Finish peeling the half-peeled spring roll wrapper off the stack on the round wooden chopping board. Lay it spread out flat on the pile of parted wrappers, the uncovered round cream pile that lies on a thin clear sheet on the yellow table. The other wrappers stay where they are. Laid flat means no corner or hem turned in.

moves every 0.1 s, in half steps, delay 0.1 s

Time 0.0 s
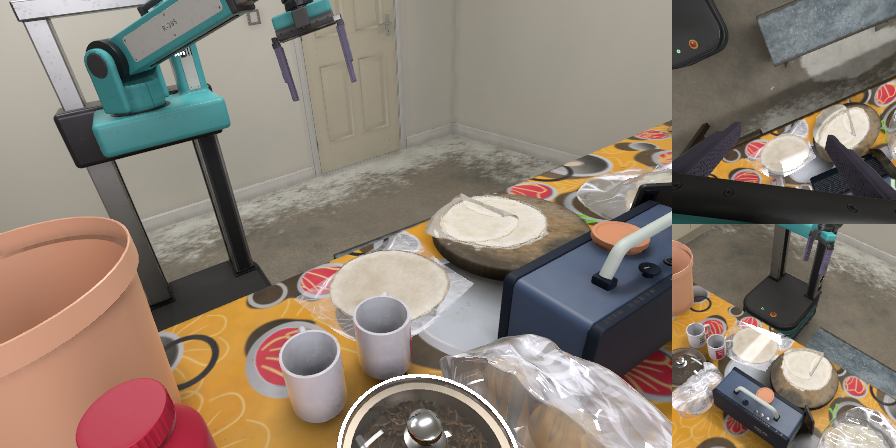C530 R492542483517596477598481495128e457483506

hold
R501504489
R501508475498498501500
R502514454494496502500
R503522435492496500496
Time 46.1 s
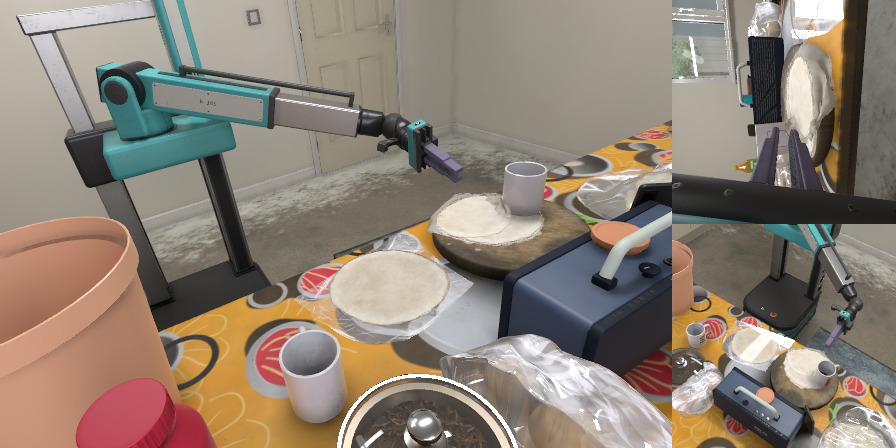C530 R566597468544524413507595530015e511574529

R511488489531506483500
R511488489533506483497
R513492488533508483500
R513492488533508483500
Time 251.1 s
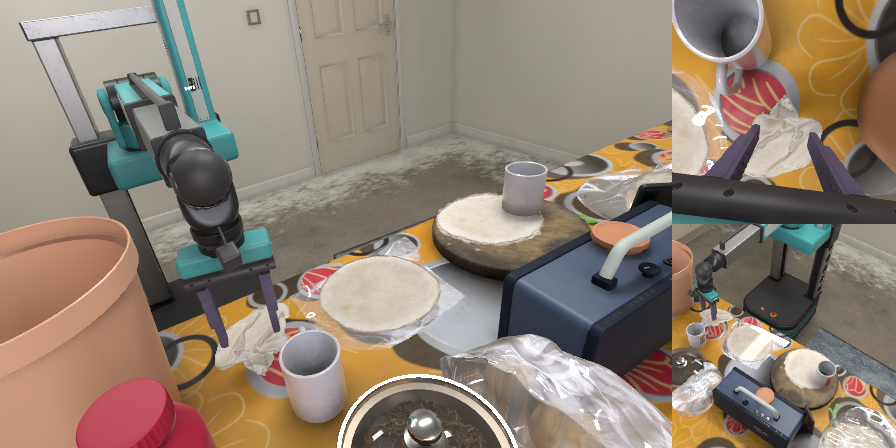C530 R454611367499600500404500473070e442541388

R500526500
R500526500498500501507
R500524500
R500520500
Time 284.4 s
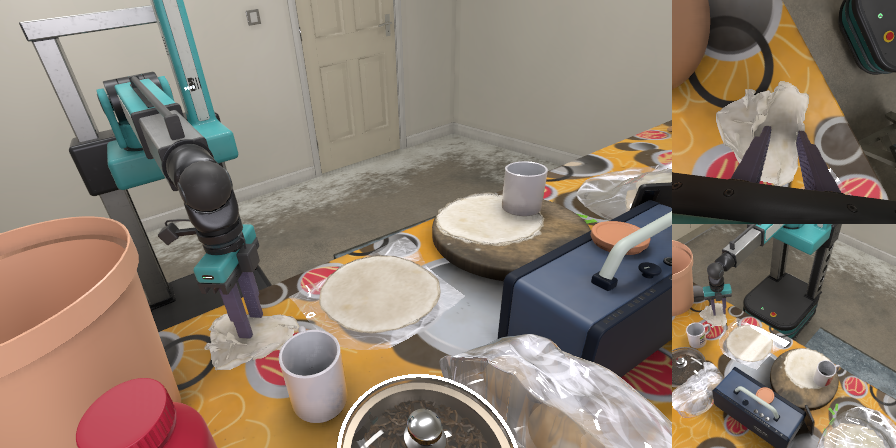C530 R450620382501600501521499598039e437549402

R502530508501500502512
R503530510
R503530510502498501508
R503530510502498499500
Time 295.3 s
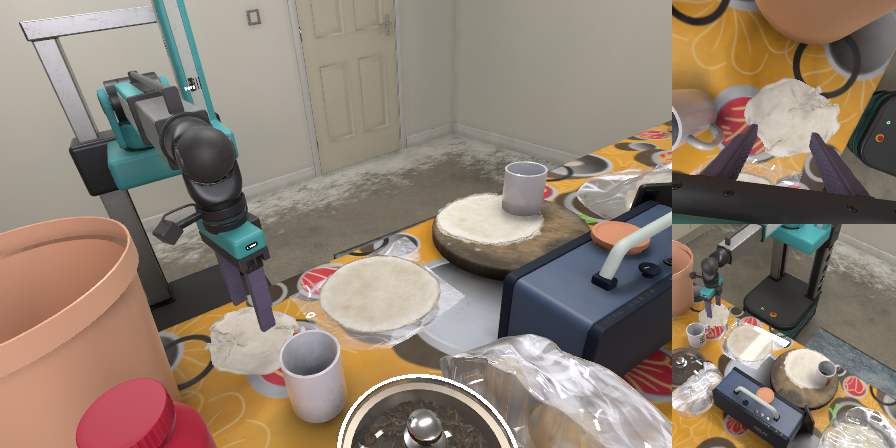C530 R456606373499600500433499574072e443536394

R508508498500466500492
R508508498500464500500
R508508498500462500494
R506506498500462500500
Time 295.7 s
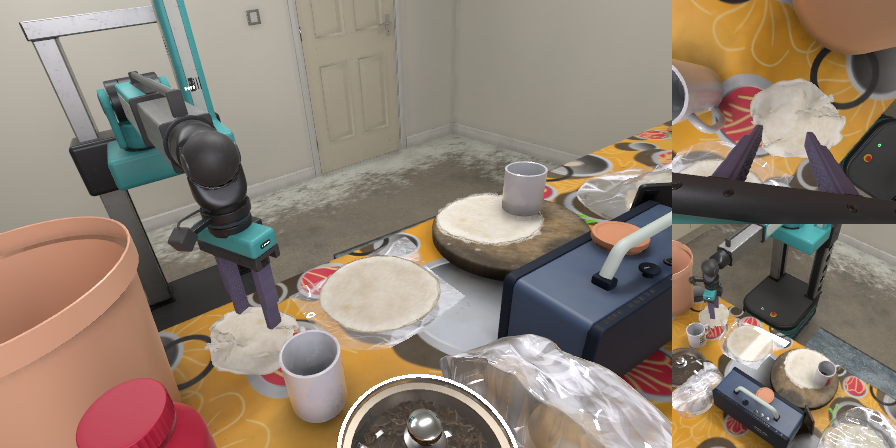C530 R457607373500600500417500555058e444537394

R506508498500466500496
R506508498500470500500
R506508498500474500500
R506506498500478500500
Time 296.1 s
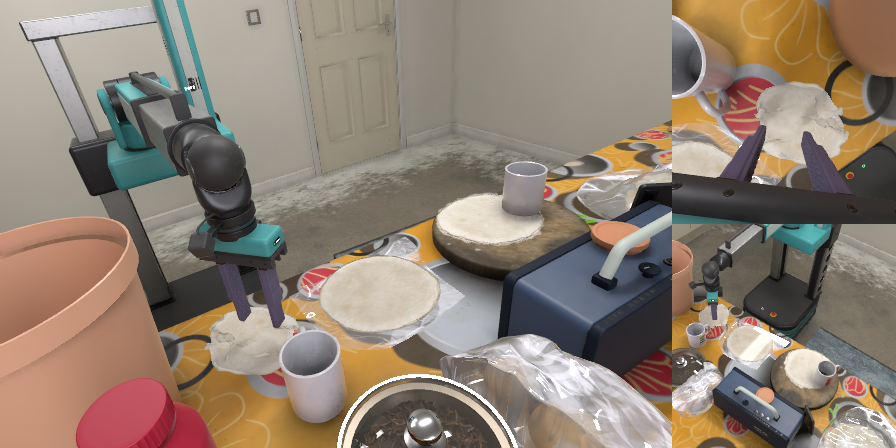C530 R458609373500600500407500536054e445539394

R506506498500482500500
R504506499500486500500
R502506499500490500500
R502506499500494500500
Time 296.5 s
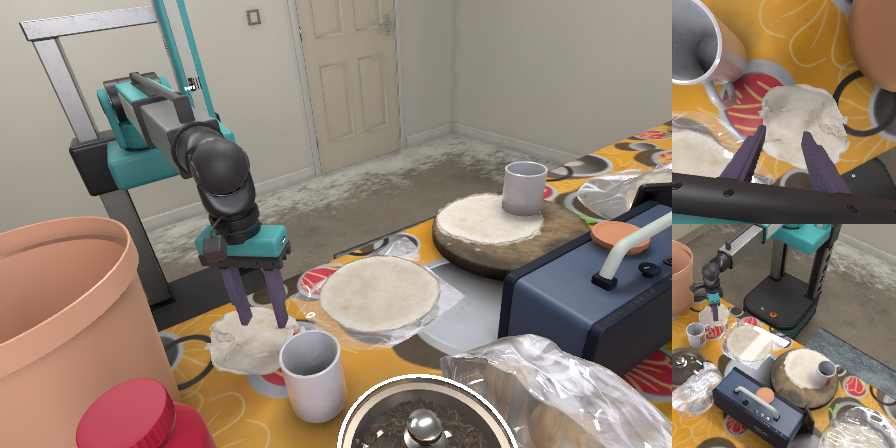C530 R459610372500600500402500521054e446540393

R502510499
R500520500
R500526500500500500504
R500528500
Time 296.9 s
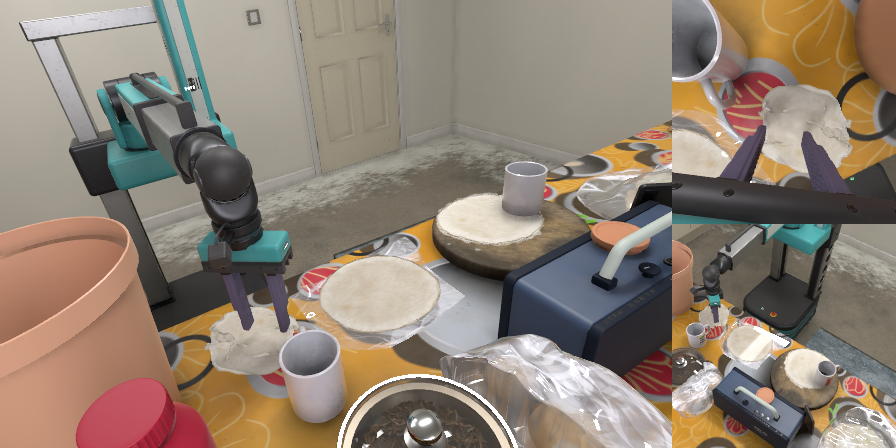C530 R460613372500600500402500520054e447542393

R500526500500500500506
R500524500
R500516500
hold
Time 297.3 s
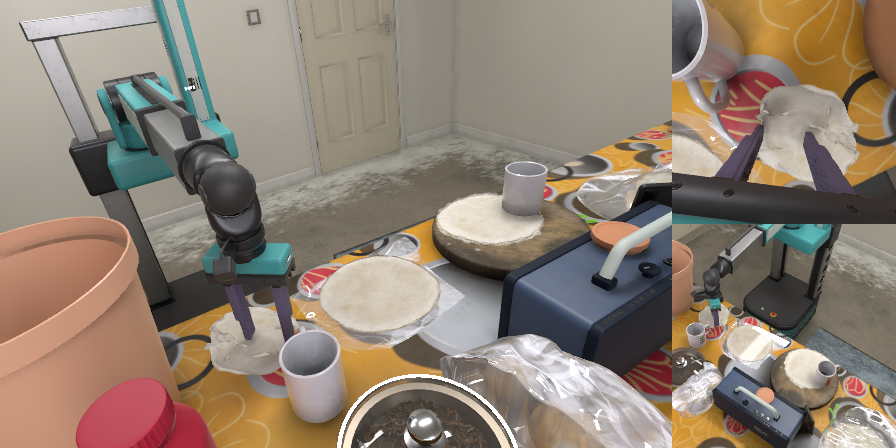C530 R460618372500600500402500520060e447547393

hold
hold
R500500500
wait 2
R500502500
R500508500
R500514500
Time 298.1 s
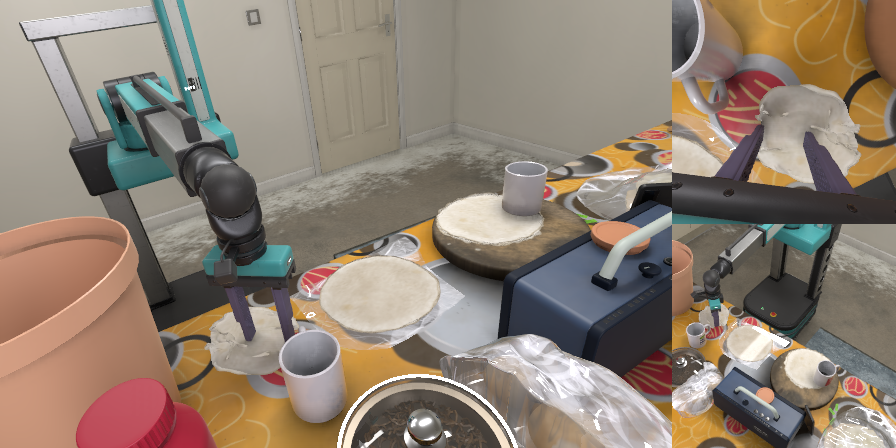C530 R460619372500600500402500520060e447548393

R500516500
R500518500500500500500
R500522500
R500524500
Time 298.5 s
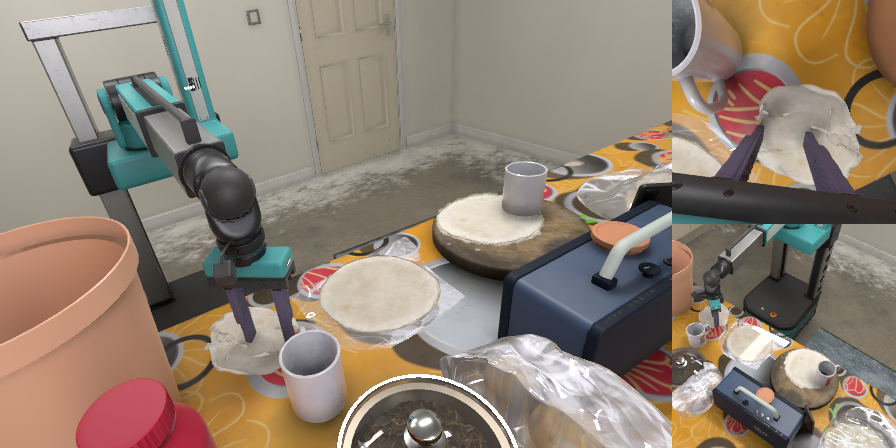C530 R460620372501600500402501520060e446549393

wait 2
R500526500
R500528500500500500500
R500528500500500500506
R504528499
R506528498502500499511
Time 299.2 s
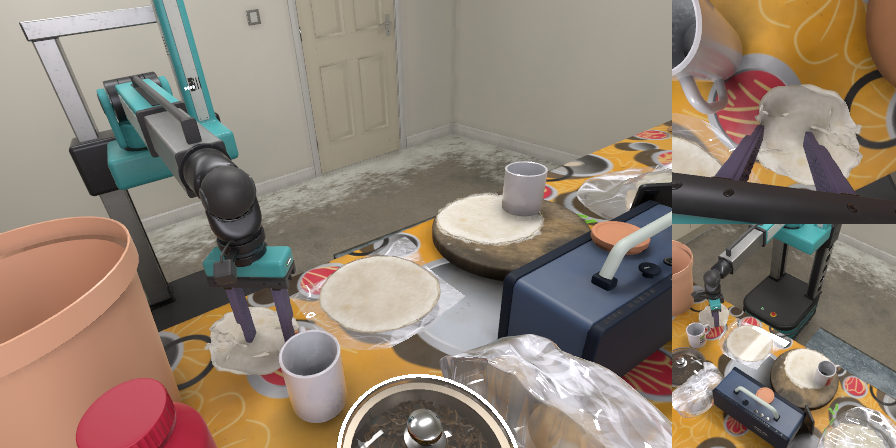C530 R460620372500600499402501520060e446549394

R508528498
R508528498500500500510
R508528498
R508528498500500500507
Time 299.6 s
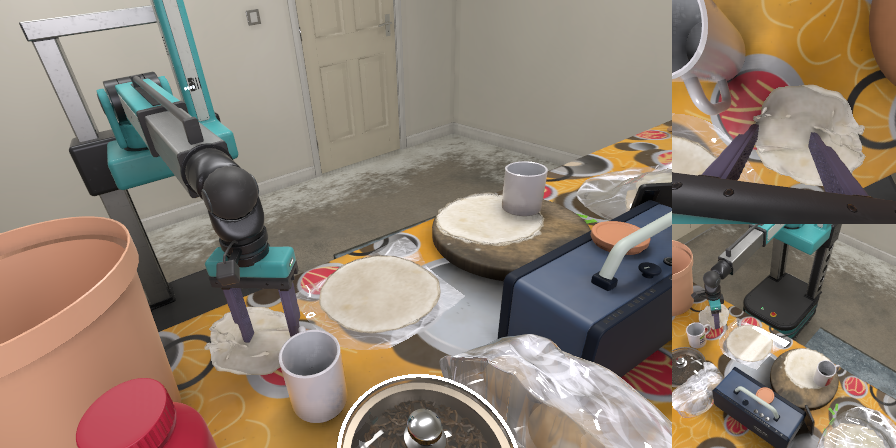C530 R461620372500600499402500520076e447549393

R510528497
R508528498501500498506
R508528498
R508526498501500496507
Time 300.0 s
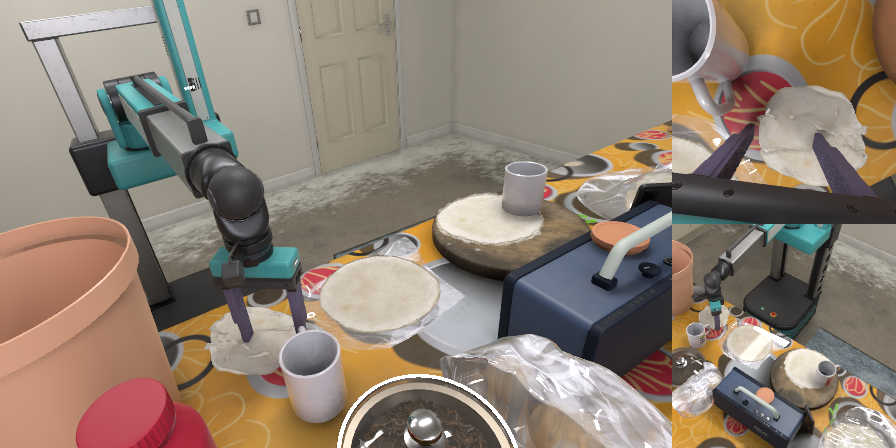C530 R462620372499600500402499520089e449549393

R510526499
R512526499
hold
R508524498
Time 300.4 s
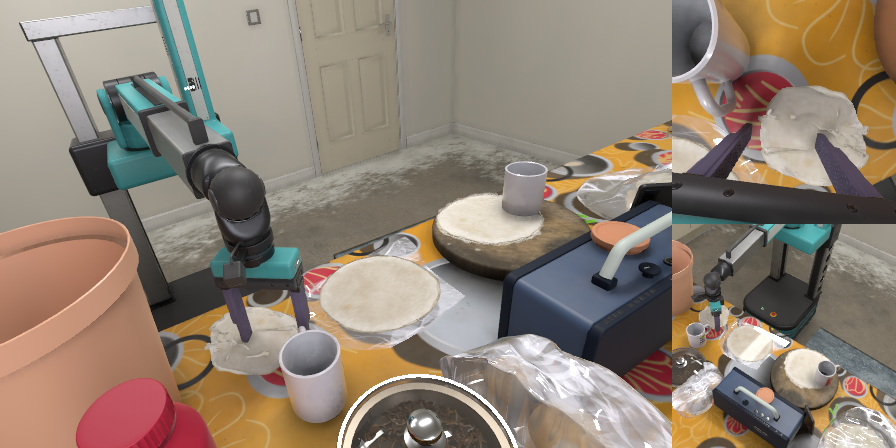C530 R462620372499600500402499520096e450549392

hold
hold
R504496499499500496500
R504486499
R495464504
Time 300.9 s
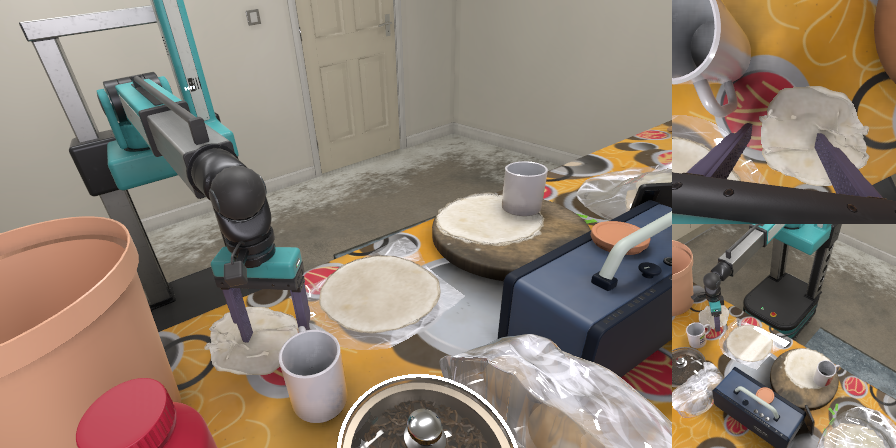C530 R463619372499600500402499520096e450548392

R483446507499500496500
R473442508499500496500
R465448510
R460458513
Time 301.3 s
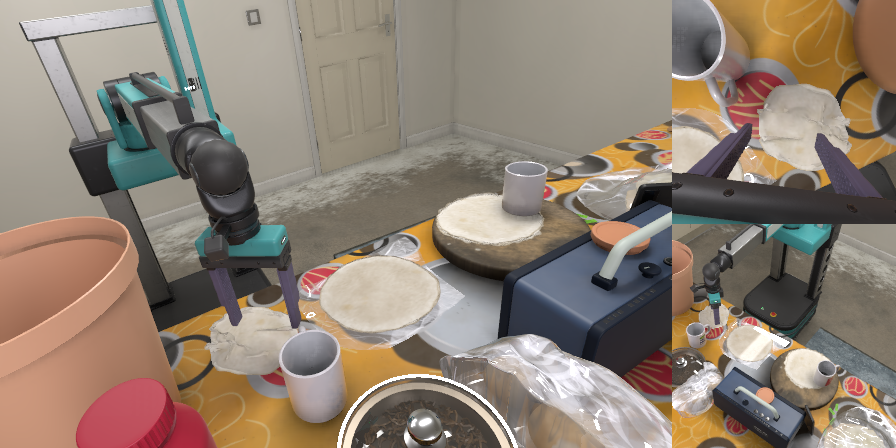C530 R459609373502600499402502520096e446540394

R464470512
R479486506
hold
hold
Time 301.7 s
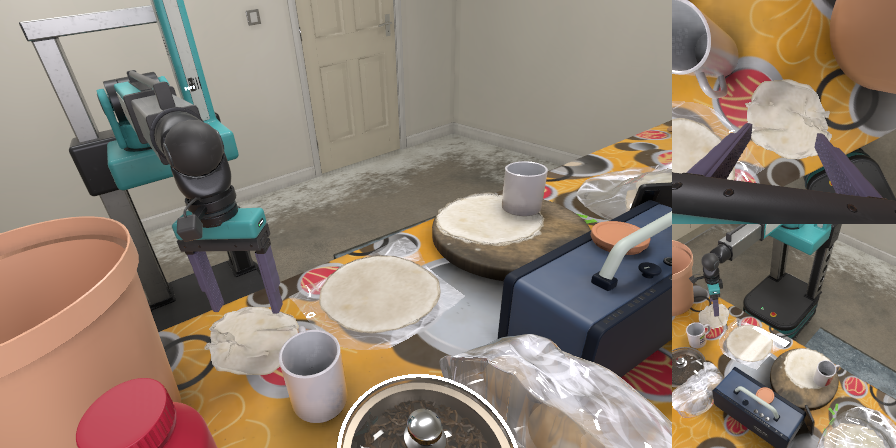C530 R453604375502600499402502520096e439534397

hold
hold
R502500499500502500500
R502502499500504500500
R504502499500508500500
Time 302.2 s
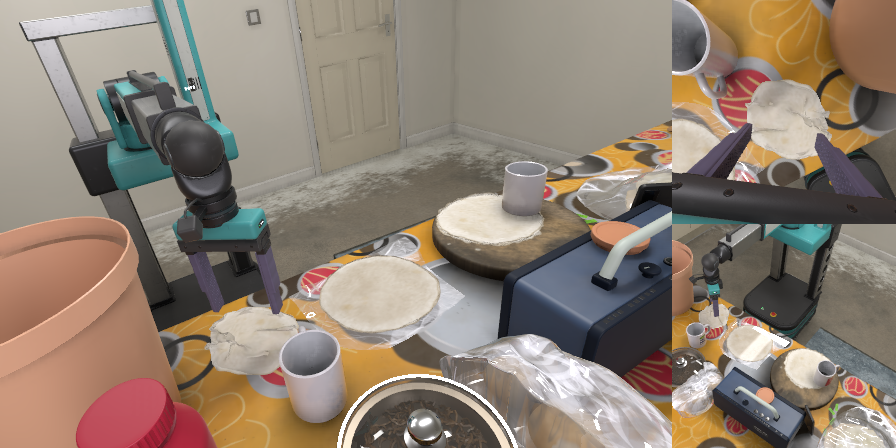C530 R453604375502600499402502521096e439534397

R504502501500510500497
R506502500500510500500
R506504500500512500500
R506504500500514500500
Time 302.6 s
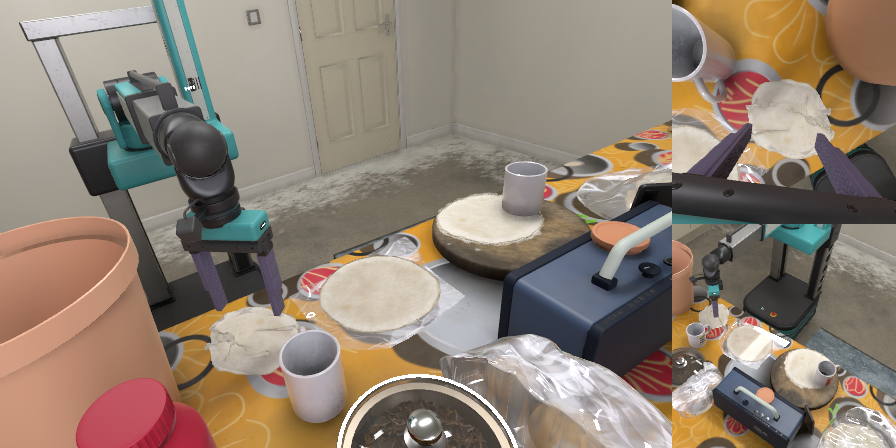C530 R454604375502600499404502527096e440535397

R506502500500518500493
R508502500500520500500
R508504500502522499494
R508504500502524499500
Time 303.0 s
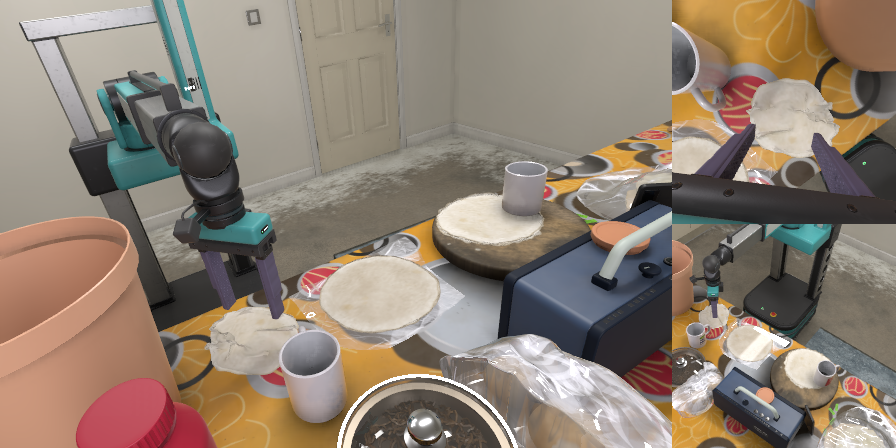C530 R456605375501600499408502540079e441535397

R508504500500528500492
R511504501500532500500
R511504501500534500492
R510504499500536500500
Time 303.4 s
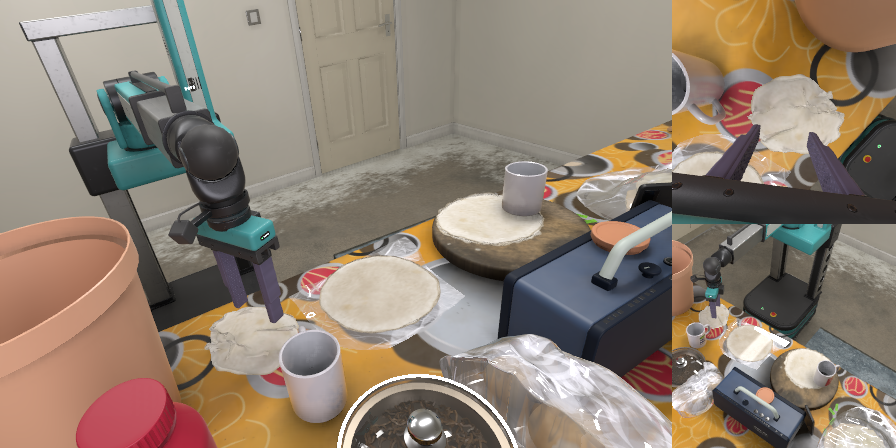C530 R457606375501600500417501556071e443536396

R510504499500538500491
R510504499500538500500
R511504501500538500493
R511506501500538500500
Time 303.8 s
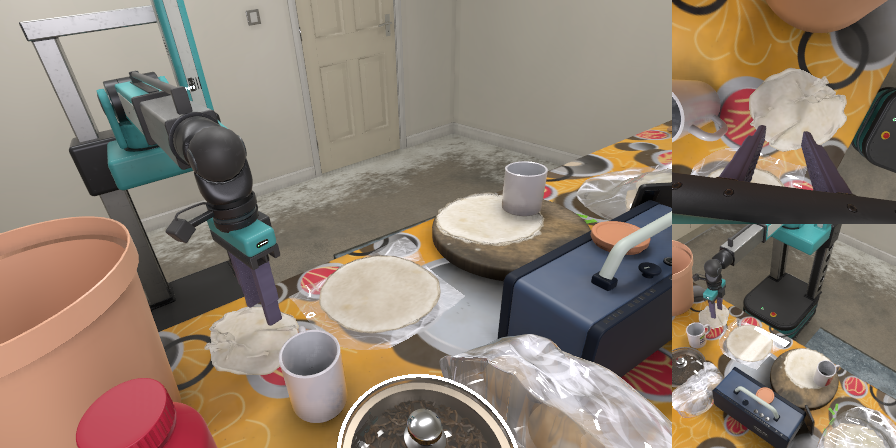C530 R460607375501600499438501578047e445537396

R511506501500538500494
R510504499502538499500
R510504499502536499496
R510504499500534500500
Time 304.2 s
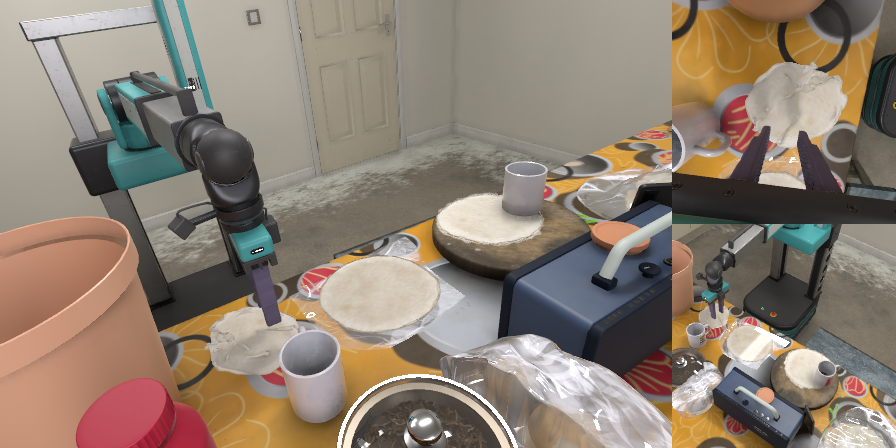C530 R462608375501600500462500592037e447538396

R511506501501532502500
R509504502501528502500
R508504500500524500500
R506504500500520500500
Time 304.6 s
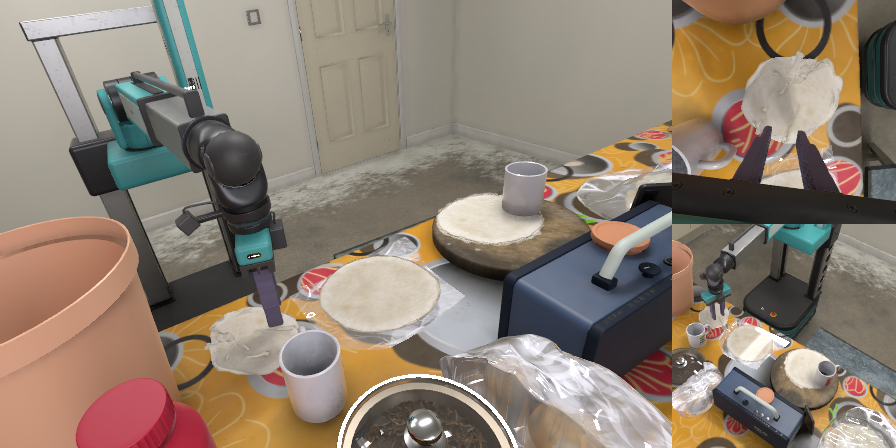C530 R464609375500600500483500599037e450539396

R506506500500518500497
R506506500500516500500
R506504500500514500500
R506504500500510500500
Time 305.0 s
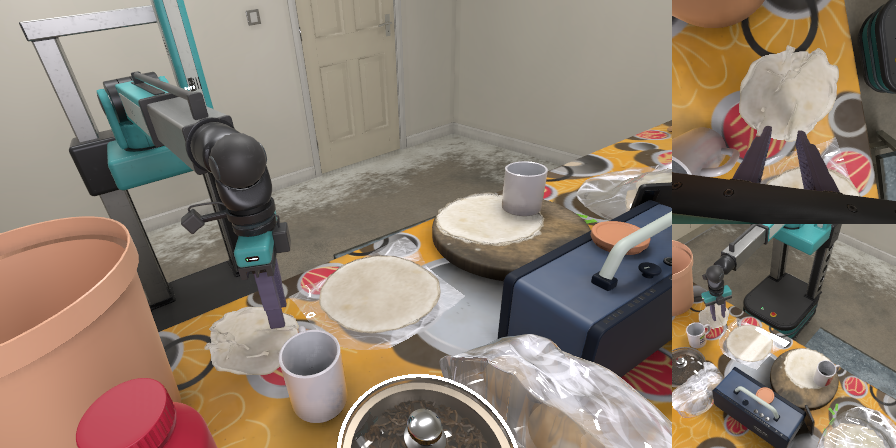C530 R465610375500600500494500600037e451540396

R504504501500506500500
R502504499
R502504499
R502514499
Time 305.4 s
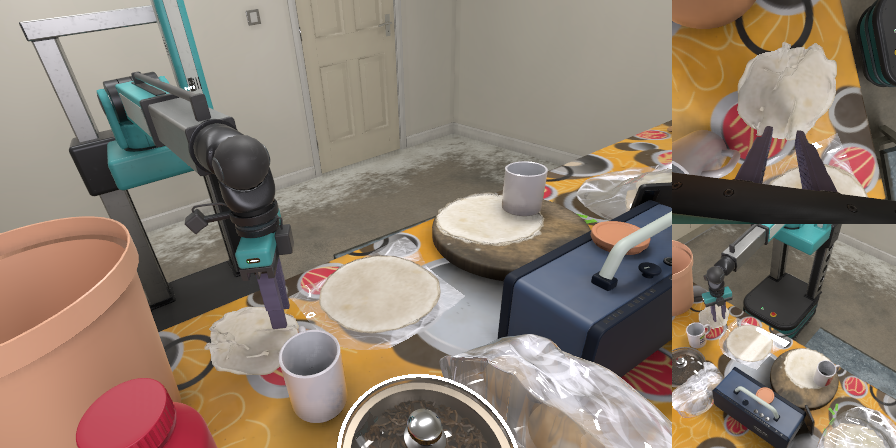C530 R466610375500600500500500600034e452540396

R502522499500500500505
R500528500
R500528500500500500506
R500524500
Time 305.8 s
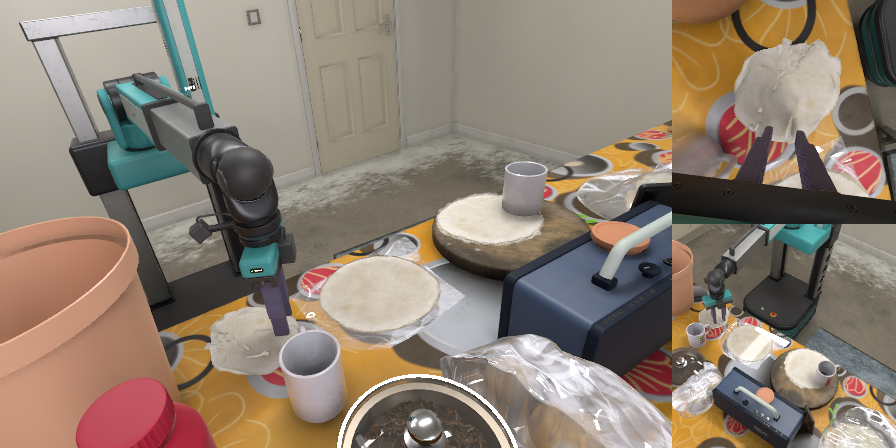C530 R466615375500600500500500600036e452544396

R500520500
R500512500
hold
hold
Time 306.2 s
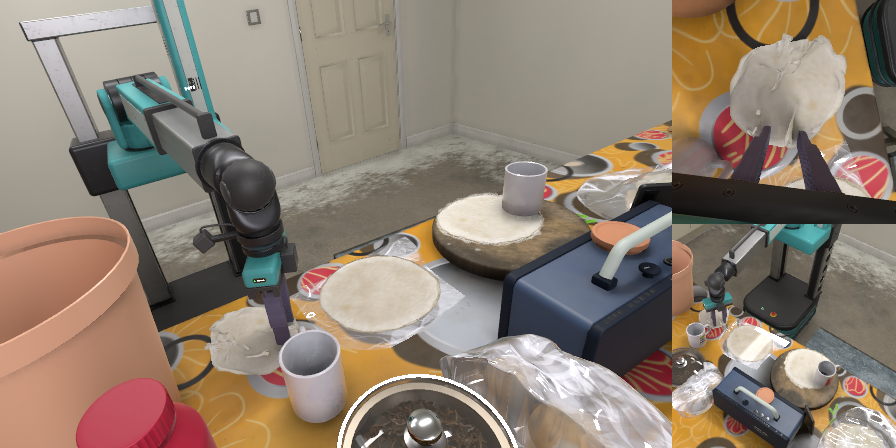C530 R466619375500600500500500600040e452548396

R500500500
R500504500
R500510500
R500514500
R500516500
R500520500
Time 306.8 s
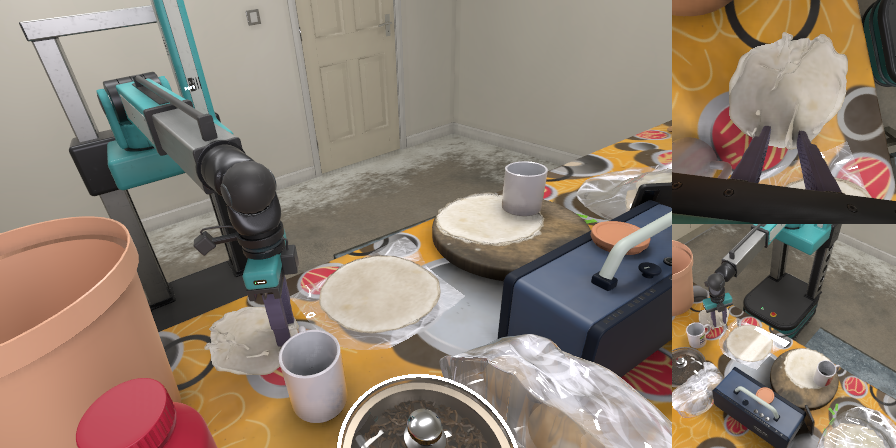C530 R466620375500600500500500600040e452548396

R500524500
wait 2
R500526500
R500528500
R498530501502498499507
R499530502
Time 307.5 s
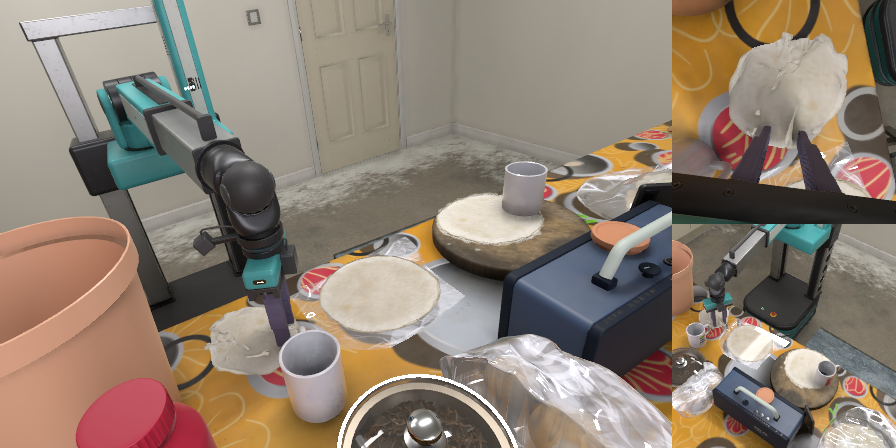C530 R466620375500600500500500600040e452549396

R499530502501496502513
R499532502501494502500
R499532502501494502507
hold
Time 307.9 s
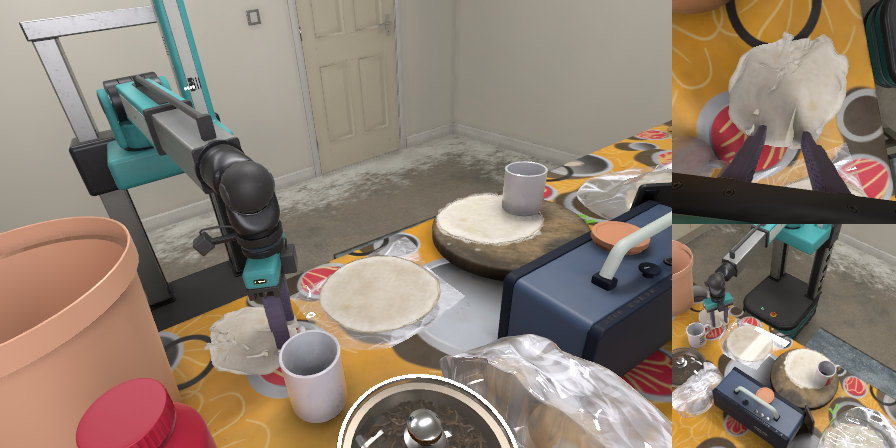C530 R466620376501600500497500600053e452549396

R499532502501496502506
hold
R497532503501496502508
R497532505501496502500
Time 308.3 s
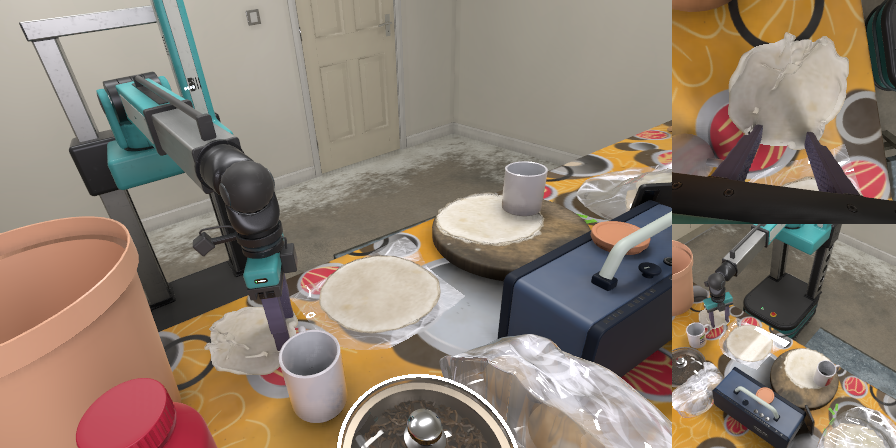C530 R466620376500600500495500600065e452549396

R499532504501496502507
R497532505501496502500
hold
hold
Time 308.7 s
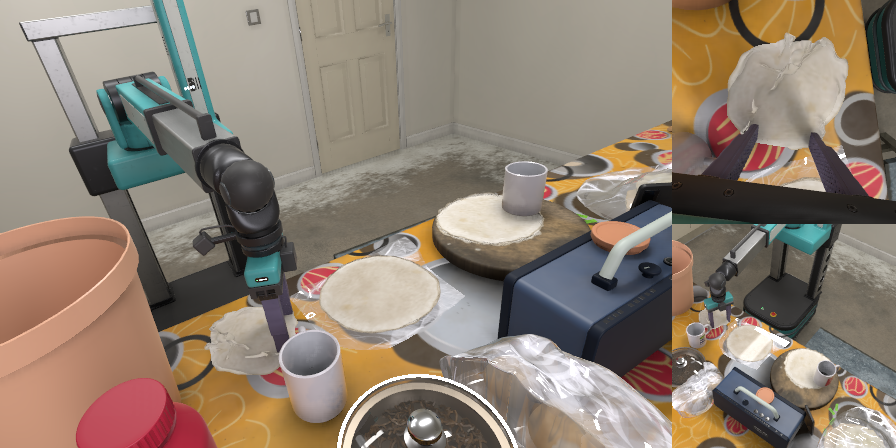C530 R466620377500600500493500600077e452549397

hold
hold
R499502498
R496498501
R490480501500498500500
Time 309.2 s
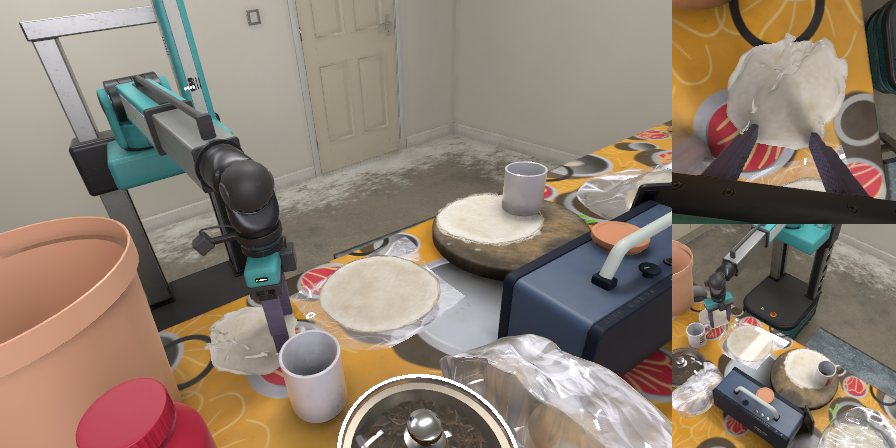C530 R466620377500600500493500600078e452548397

R482458501
R474448497
R466452497
R458456497
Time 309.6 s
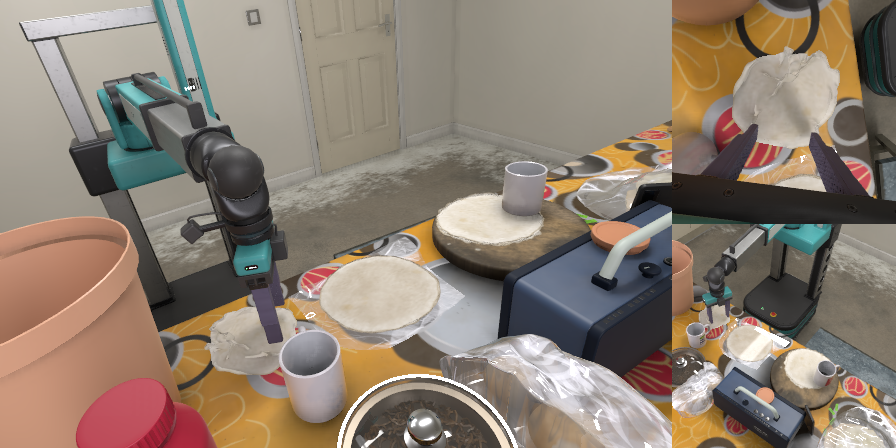C530 R462613376500600500492500600078e448542397

R454464498
R457474495
R463480496
R479490498
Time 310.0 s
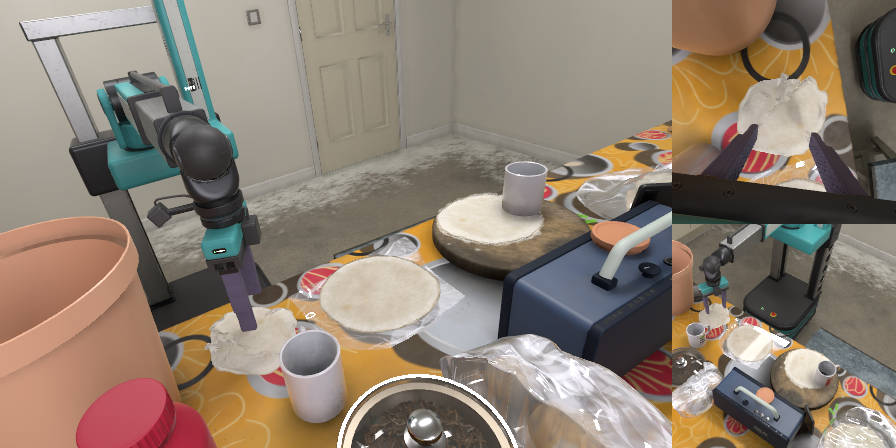C530 R453605376500600500492500600078e440536397

R492498500
hold
hold
R499502498501498502500
